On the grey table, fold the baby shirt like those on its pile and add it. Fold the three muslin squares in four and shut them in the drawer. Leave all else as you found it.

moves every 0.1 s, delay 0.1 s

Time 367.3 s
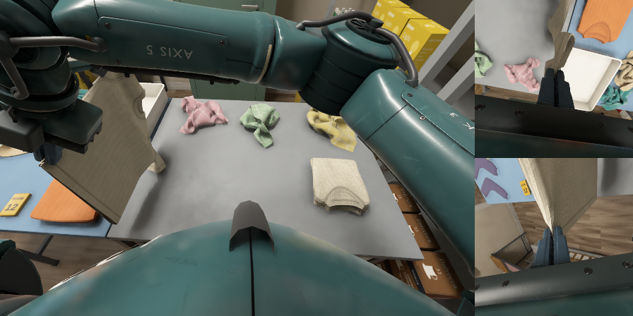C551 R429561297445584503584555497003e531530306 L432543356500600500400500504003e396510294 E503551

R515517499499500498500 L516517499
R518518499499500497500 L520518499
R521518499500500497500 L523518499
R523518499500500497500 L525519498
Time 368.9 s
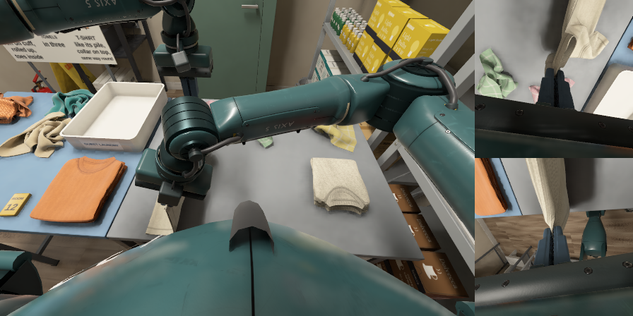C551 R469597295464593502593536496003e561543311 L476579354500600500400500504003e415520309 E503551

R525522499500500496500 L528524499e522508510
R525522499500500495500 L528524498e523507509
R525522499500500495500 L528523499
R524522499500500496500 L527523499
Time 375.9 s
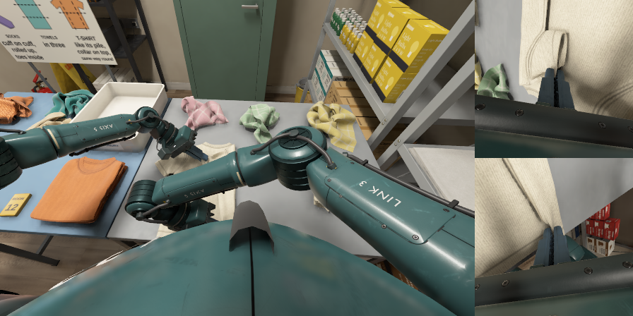C551 R492630293567574497574433496003e525563300 L473629352567574497426567503003e396563295 E503551

R500500500500500500505 L501499499500500500505
R501500500500500500508 L501499500500500500505
hold
R501500500 L501500500
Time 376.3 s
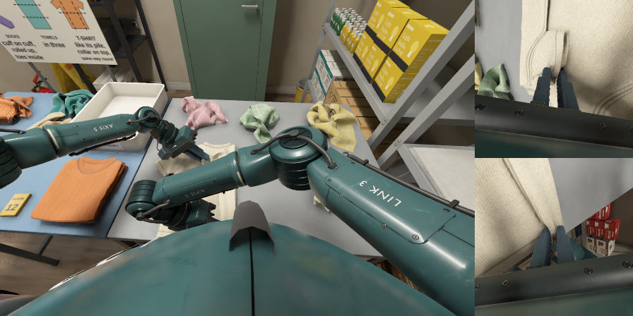C551 R492630293567574497574433497013e525563300 L473629352567574497426567503013e396563295 E503551

hold
R500500500500500500507 L500500500500500500507
R500500500 L500500500
R500498500500500501505 L500498500500500500507
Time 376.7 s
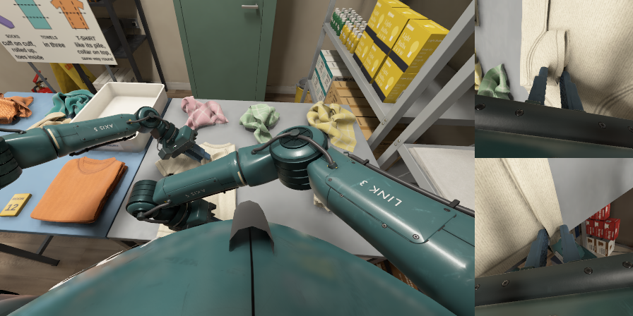C551 R492630293567574497574433496020e525563300 L473629352567574497426567503020e396563295 E503551

R498494500500500502500 L498494500500500501500
R496489500500500505505 L495489500500500503506
R493484500500500508500e506486508 L491485501500500505500
R490481500501500510506e507481509 L488483500500500507507
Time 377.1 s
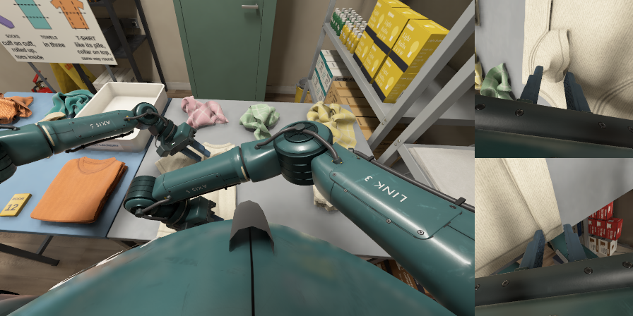C551 R490625293561579497579439497030e528559302 L471625352564577497423564503033e394559295 E503551

R488483501501500511500e508483508 L487484500501500508500
R486487501500500512500 L485488500501500509500e495482501
R484493500500500513500 L483493500500499510500
R480497500500500514500 L480496500499498512500
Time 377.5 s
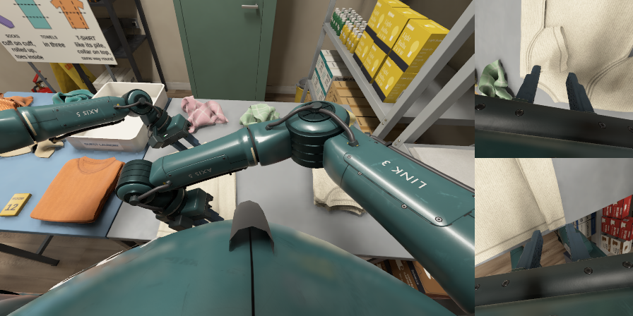C551 R483619293544590498590456496036e531554305 L464619352551586498414551503040e392552295 E503551

R476498500501500515500 L476498499499498514500
R472498500501500516500 L473499499500497516500
R470498500501500516500 L472499499500497516500
R471499500500500515500 L472499499499497516500
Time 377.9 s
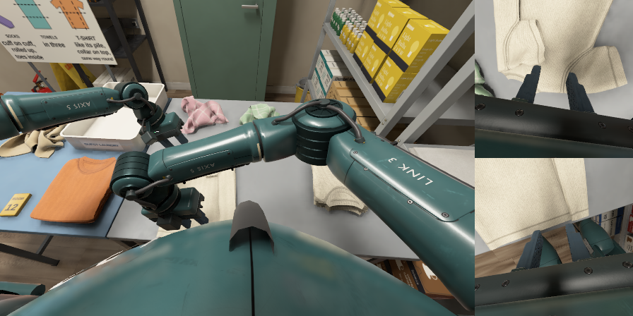C551 R471618293522598499597478496036e532554305 L452619351530595499405530498040e390546295 E503551

R474500500500500513500 L474499499499497514500
R476501500500500510500 L478500499500498512500
R478503499500499508500 L481503499500498510500
R480505500501499506500 L482506499500498508500
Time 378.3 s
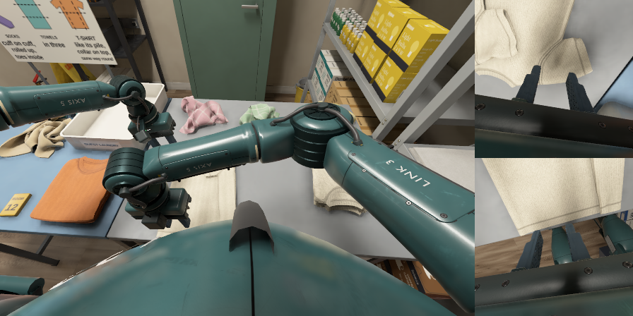C551 R462619293509600499600491496036e531556304 L444619351515599500401515495040e390543295 E503551

R482509501501499505500 L483509499500498508500
R483512500500499504500 L485511499500498507500e501499501
R485513500500499504500 L487513499500498506500e502499502
R486512500500499503500 L488513499500499505500
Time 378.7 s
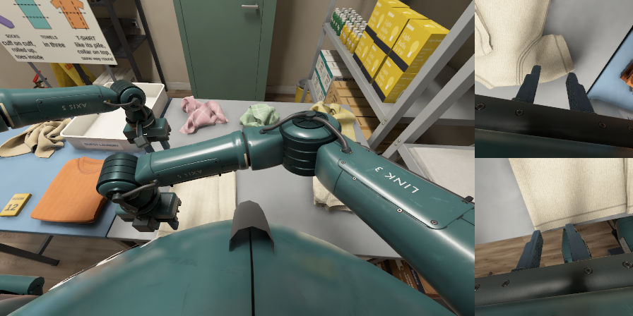C551 R455624293503600500600497498036e527558302 L437623350505600500400505492040e390543295 E503551

R488511500500499503500e494515493 L489511498500499504500
R491508500e497517493 L492509499500499503500
R496504500e499511496 L496504500500499502500
R499501500
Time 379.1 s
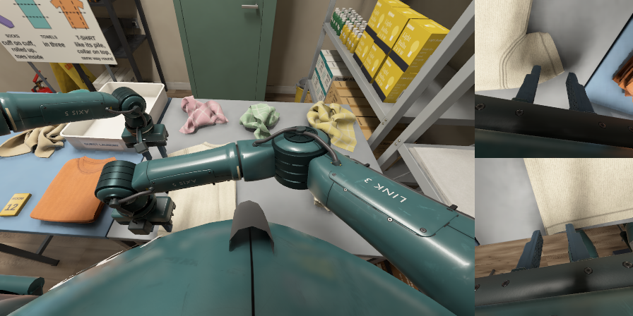C551 R451627293500600500600500499036e525563299 L433627350500600500400500490040e390544295 E503551

hold
L500500500
R500501500 L500501500
R500504500 L500504500
R501507500 L501507500
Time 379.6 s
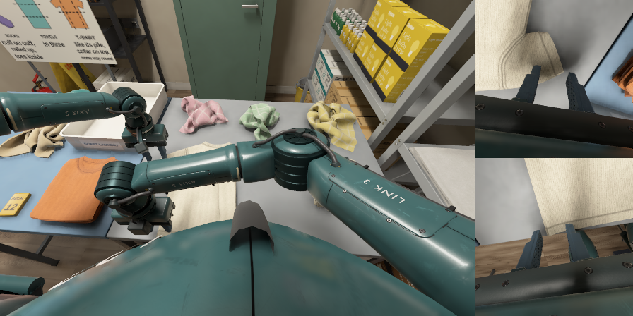C551 R451628293500600500600500499036e525564299 L433628350500600500400500490040e390544295 E503551

R501509500 L501509500
R501510500 L501510500
R500510500 L501510500
R500510500 L501509500
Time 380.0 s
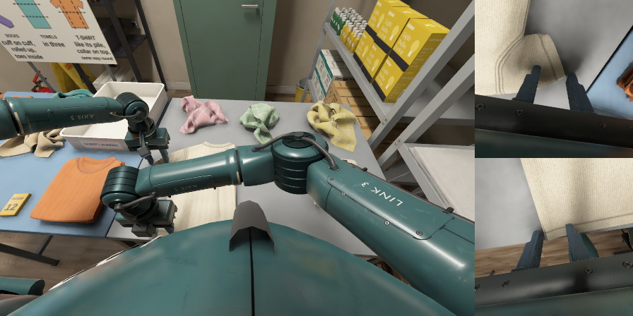C551 R451632293500600500600500499036e525565299 L434631350500600500400500490040e391546296 E503551

R501509500 L500508500
R501507500 L500507500
hold
hold
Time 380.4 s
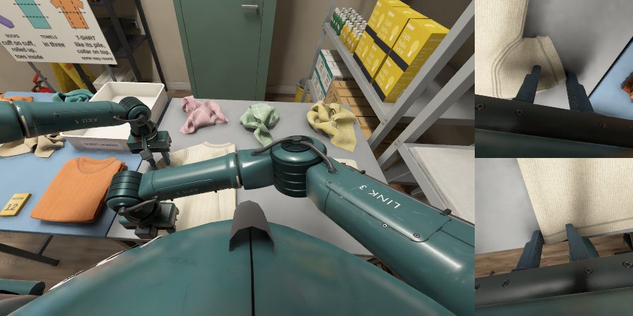C551 R451634293500600500600500499036e525566298 L434634350500600500400500490040e392547297 E503551

hold
R500502500500500500495 L500503499500500500494
hold
hold
hold
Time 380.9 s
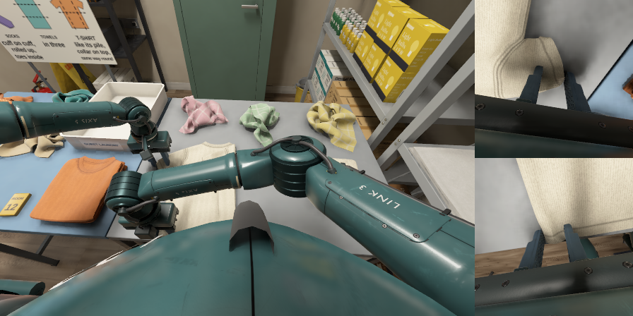C551 R451634293501600500600499499031e525566298 L434633350501600500400501490034e392547296 E503551

R500502500500500501495 L498503499499500501495
hold
hold
hold
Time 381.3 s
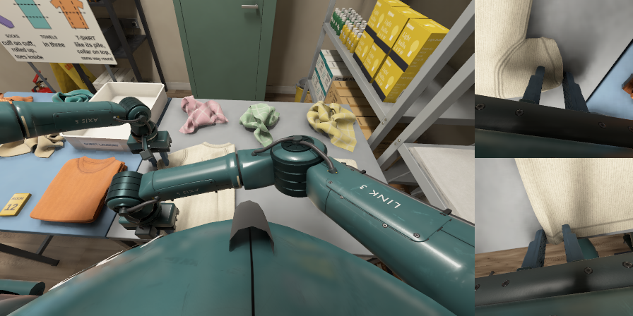C551 R451634293500600500600500499026e525566298 L434633350501600500400501491029e392547297 E503551

R500502500500500500496 L498503500500500501495
hold
hold
hold
R499502500500500500495 L499503499500500500495
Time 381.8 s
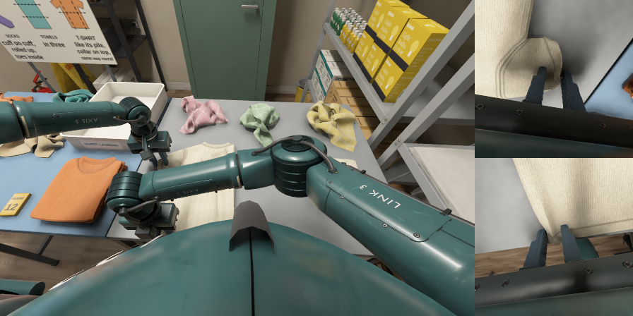C551 R451634293500600500600500499022e525566298 L434633350500600500400500491024e392547297 E503551

hold
L498503499499500501500
hold
hold
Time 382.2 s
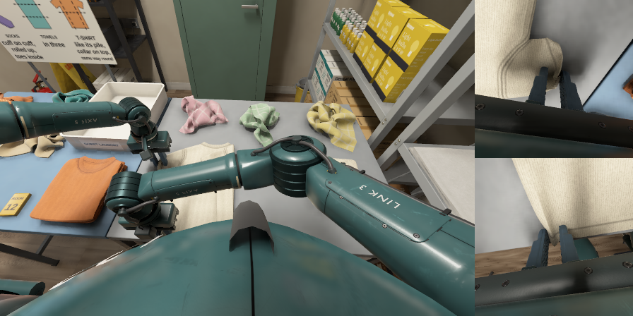C551 R451634293500600501600500499017e525566298 L434633350500600500400500491020e392547297 E503551

R500502501499500500495 L498503499500500500495
hold
hold
R500502500500500501497 L499503499499500501495
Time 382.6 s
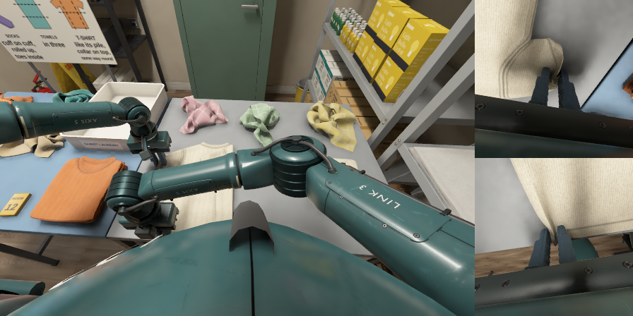C551 R451634293501600500600499499012e525566298 L434633350501600501400501491015e391547296 E503551

R500502500500500501497
R500503501500500500497
hold
R499502500500500500505
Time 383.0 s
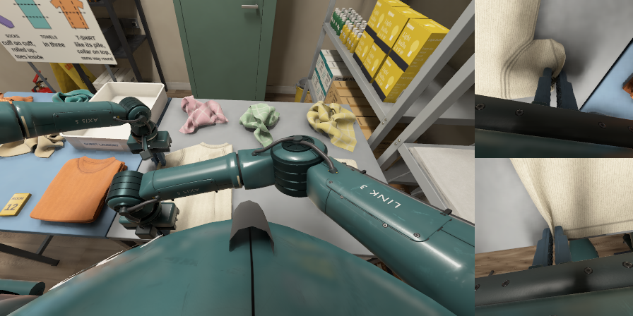C551 R451634293500600500600500499004e525566298 L434633350500600500400500491010e392547297 E503551

hold
hold
R500502500500500500497 L499503499500500500497
hold
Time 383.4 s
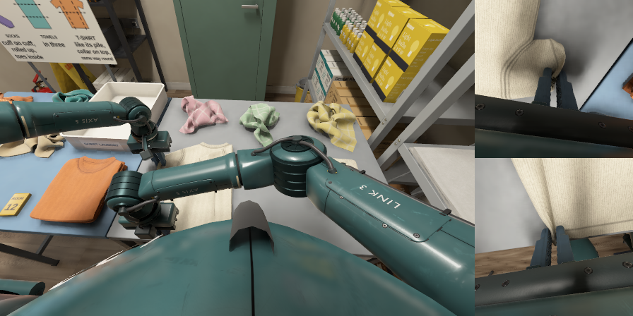C551 R451634293500600500600500499005e525566298 L434633350500600501400501491007e392547296 E503551

hold
L498503500499500501503
L498503500499500501495
hold
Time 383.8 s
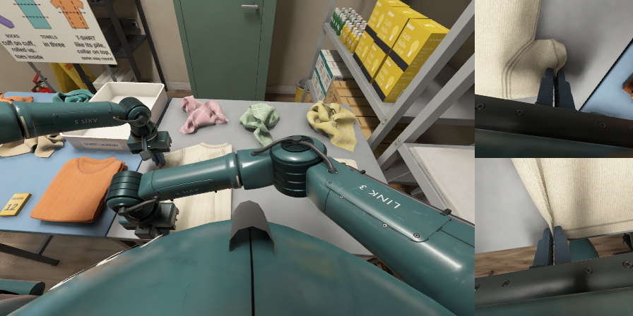C551 R451634293500600500600500499004e525566298 L434633350500600500400500491004e392547297 E503551

hold
hold
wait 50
R501500501 L501496499
R502497500 L503489499
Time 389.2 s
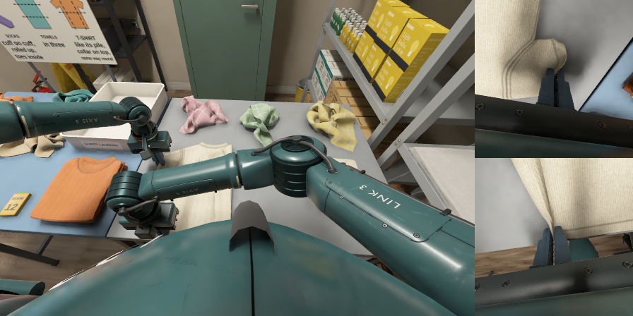C551 R451634293500600500600500500004e525566298 L434633350500600500400500491003e392547297 E503551

R503494500 L506482500
R503491500 L507478500500501500500
R503490500 L508477501
R503491500 L509477500500501500500
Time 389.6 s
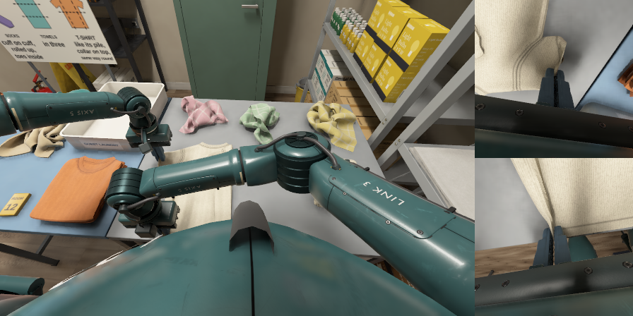C551 R453630293500600500600500499004e527565300 L437624350500600500400500492003e391543296 E503551

R504493500 L511479501500502500500
R504494500 L512481500e504490504
R505494499500500501500 L513484500500501502500e508488508
R505495500500500502500 L515486500500501503500e511490509
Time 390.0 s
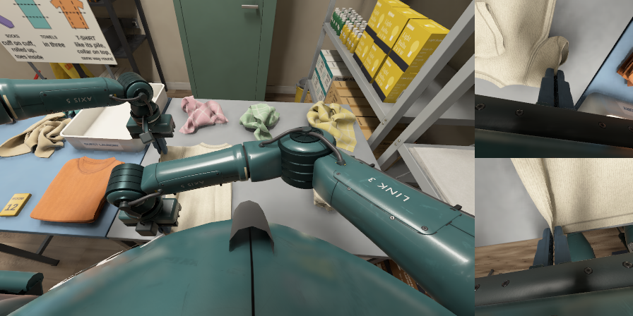C551 R455627293499600500600501499004e529563301 L443615350498600501400498494003e393539298 E503551

R506497500500500504500 L519487500500501504500e515494512
R507497500500500505500 L522487501500501505500
R508498500500500506500 L523489500500502506500
R507498500500500507500 L524490500500502507500
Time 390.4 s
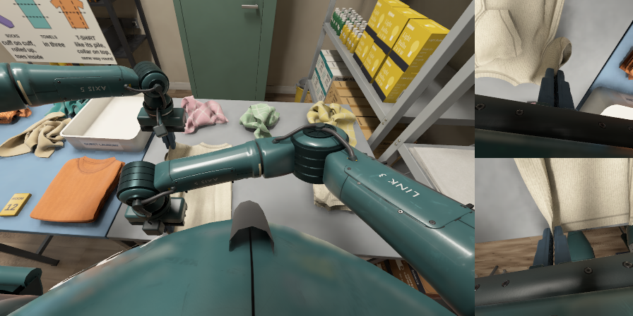C551 R457626293492600500600508499004e535564303 L451610350492600500400492496003e400536303 E503551

R507499500500500507500 L524493500500501508500
R507499500500500508500 L523496500500501508500
R506500500500500508500 L522499500501501508500
R506500499501501509500 L521501500501501508500
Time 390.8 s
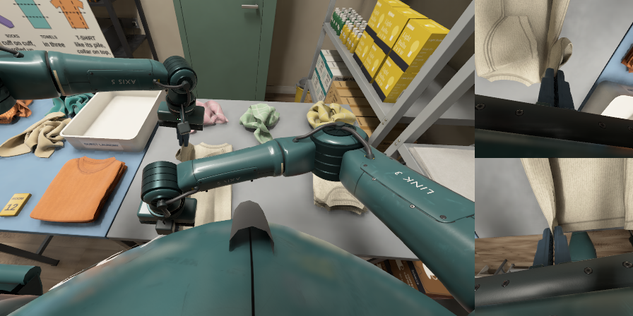C551 R460626293481598500598519499004e544566305 L462608350480598501402480497003e412535310 E503551

R506501499501501510500 L521504500500501509500
R506501500500500510500 L521507500500501510500
R506502500500499511500 L521508500501501510500
R505502500500500511500 L520509500501500510500
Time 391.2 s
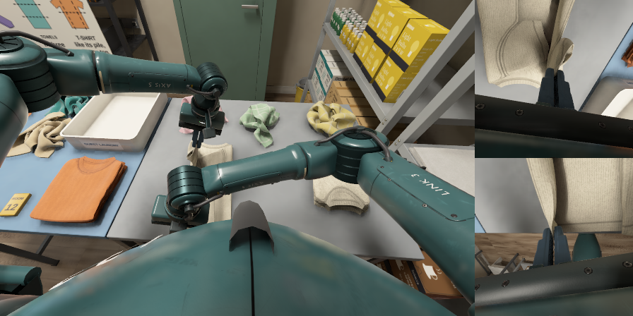C551 R463626293466594501594534499004e555569305 L471611350467594502406467498003e426536315 E503551

R506502500500500511500 L519510500500501511500
R506502500501500511500 L519511500500501511500
R506503500501500512500 L518514500501501511500
R505504499500500512500 L518517500501501511500
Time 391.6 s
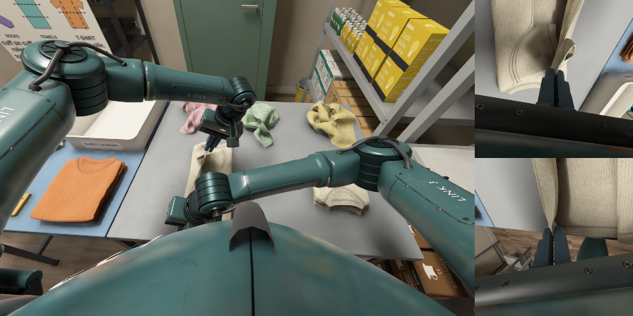C551 R466627293449586502586551500004e566573302 L480617350450587502413450499003e443540317 E503551

R505505500500500512500 L518521500500501511500
R504505500501500512500 L517523500500501511500
R504504500501500511500 L514522500501501510500
R503503499500500509500 L511517500501501508500
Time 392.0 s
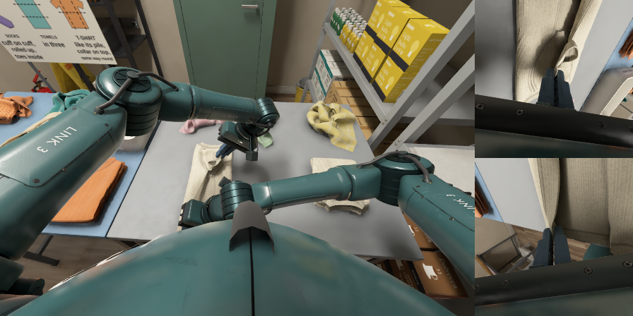C551 R468629293435576503576565500004e576578297 L486626350437578503422437500003e461550313 E503551

R502502500 L507510501
hold
hold
hold
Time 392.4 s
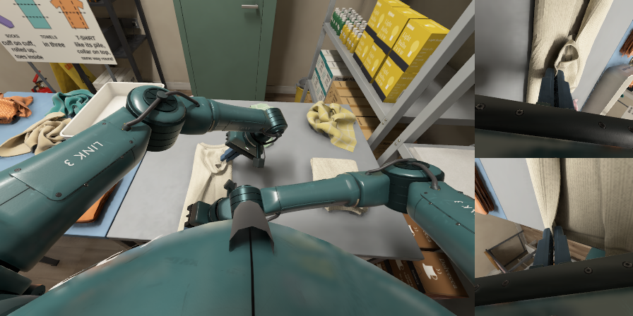C551 R468630293433575503575567500004e579579296 L488628350436577503423436500003e466553312 E503551

hold
R500500500500500500504 L500500500500500500514
L500500500500500500506
R499500500500500500508 L500499500500500500506
hold
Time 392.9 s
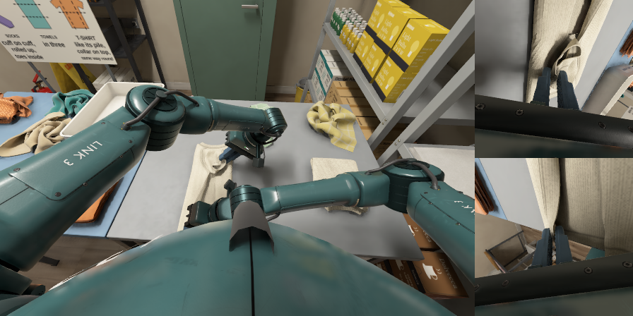C551 R468630293433575503575567500011e579579296 L488628350436577503423436500010e466553312 E503551

hold
hold
R500500500500500500507 L499500500500500500507
hold
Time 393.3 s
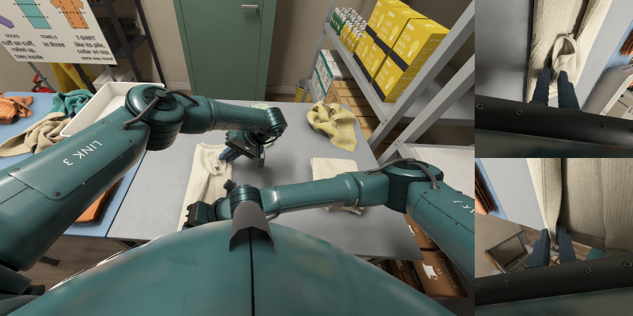C551 R468630293433575503575567500017e579579296 L488628350436577503423436500018e466553312 E503551

R500499499500500500505 L500499500500500500505
R502496499500500499500 L504497500500500499500
R505493500500500498505 L507493500500500498505
R508488500500500495500 L511489500499500496500
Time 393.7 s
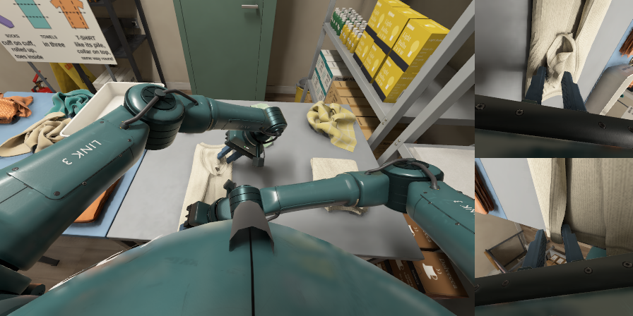C551 R468629293434575503575566500029e579578297 L488627350437577503423437500030e466552312 E503551

R510484499500500493505 L513485500499500494505
R513482499500500492500 L511482500500500492500
R515482500500500492500 L507482500500500491500
R519481502500498491500 L501481501499500490500
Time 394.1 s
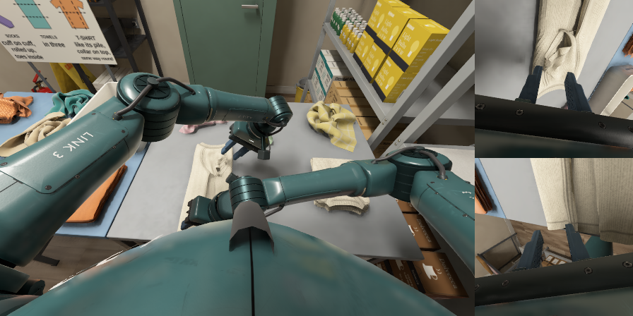C551 R474621293443582503582557500035e580571300 L493619350446584503416446500035e462546314 E503551

R524480505500497489500 L495479502499500490500
R531478508501496487500 L488476503499501488500
R536477511501495486503 L484475503498501486503
R539477514501495486500 L479475504498501486500
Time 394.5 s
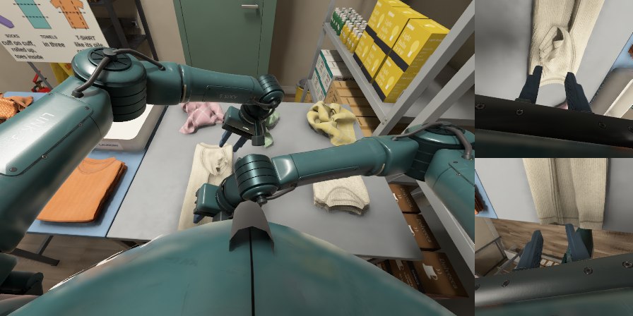C551 R485612295456590502590544504035e584558304 L490610351460591503409459502035e446538316 E503551

R541478516501495485503 L477476505498501486504
R541481517501495486500 L475480505499501487500
R538484517501495488500 L475485504499501489500
R536488520501494490500 L473490505498503491500
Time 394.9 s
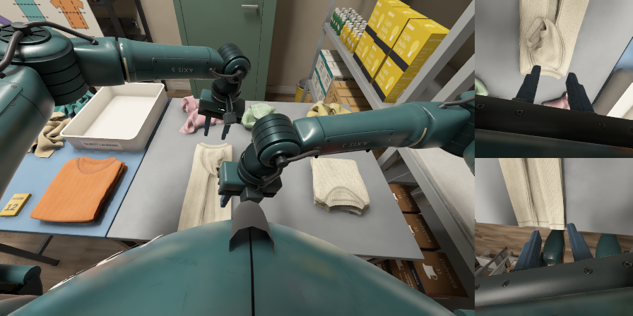C551 R504603303477597501596523513040e592546303 L479600353480598501402480505040e426533314 E503551

R534490522501493492500 L471492505498506493500
R534492525501493493500 L467494505499507495500
R534493528500493494500 L463495505499507496500
R533493530500493494500 L460496505499507496500
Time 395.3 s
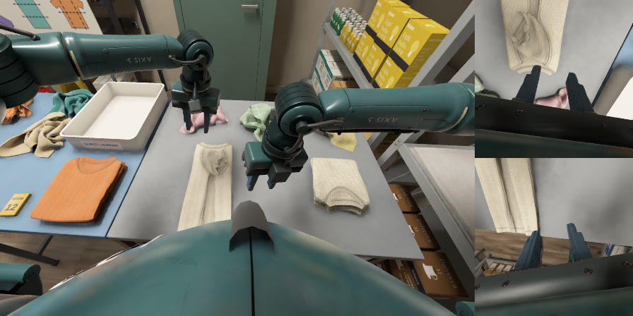C551 R517599312486599500597514522040e599541299 L467597355489599501402489513040e411533309 E503551

R532494531501494495500 L459496505499507496500
R531495531501494495500 L458497506499506496500e471499483
R530495531500494495500 L459497505499506496500e475498484
R527495529500495495500 L462497505499505497500
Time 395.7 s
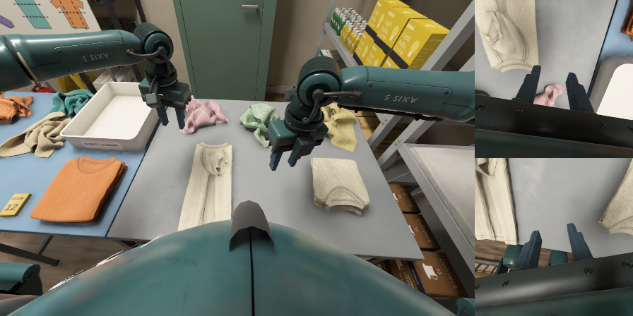C551 R531597325493600500595506531040e604538296 L449596357495600501403495523040e399532302 E503551

R524496526501496496500 L466497505499504497500
R520497522501496497500 L472498504500504498500
R516497517501497497500 L478499503500503498500
R509498509 L487499502
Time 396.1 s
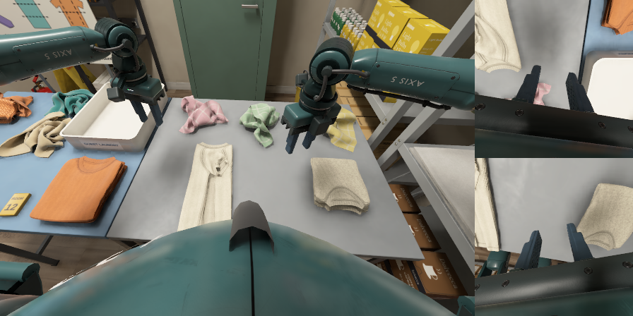C551 R541594336499600500593501538040e604537295 L434594359500600500405500530040e392533297 E503551

R503500503500499499500
hold
R500500500500500500500
hold
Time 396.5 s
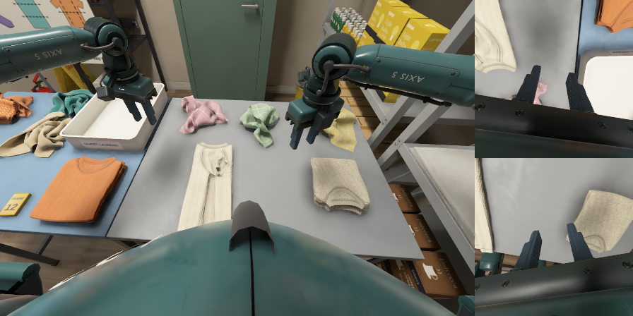C551 R542594337500600500592500538040e604537295 L433594359500600500405500530040e392533297 E503551

B500504500
B501511500
B503519500
B504526500
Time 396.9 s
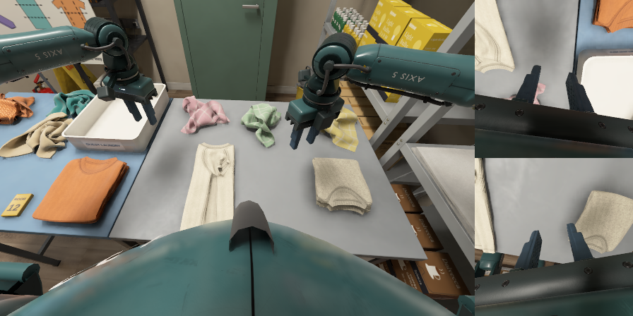C551 R542594337500600500592500538040e606537295 L433594359500600500405500530040e393533297 E503551

B505530500
B505532500
B505531500
B504528500
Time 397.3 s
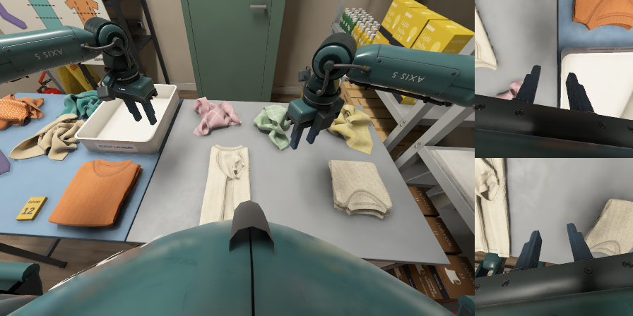C551 R542594337500600500592500538040e605537295 L433594359500600500405500530040e392533297 E503551

B503523499
B502516499
B501508500
hold
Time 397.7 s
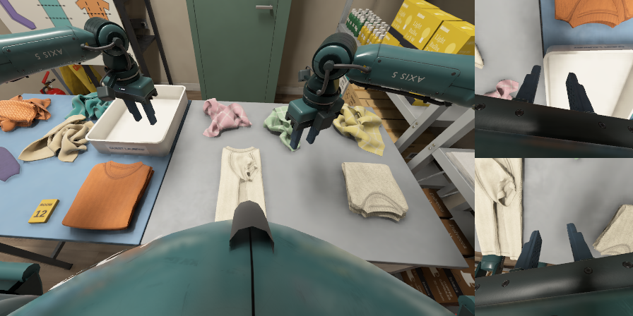C551 R542594337500600500592500538040e605537295 L433594359500600500405500530040e392533297 E503551

hold
hold
hold
hold
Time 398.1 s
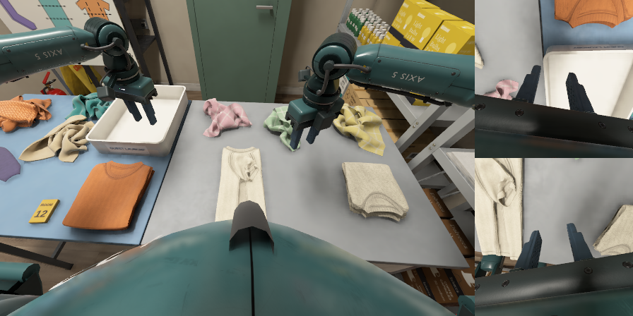C551 R542594337500600500592500538040e604537295 L433594359500600500405500530040e392533297 E503551

L501500500
L505500500500499498500
L510500500500498495500
L517501500500497492500
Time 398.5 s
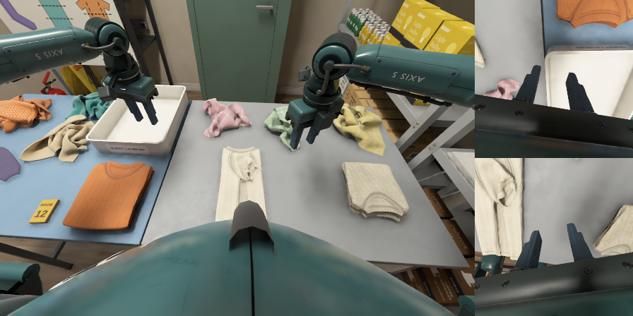C551 R542594337500600500592500538040e604537295 L435594359503600500404503528040e392533297 E503551

L525500500501496489500e501499501
L532499500500494486500e501497500
L538495500500492482500e501499501
L544493501499490479500e500503500
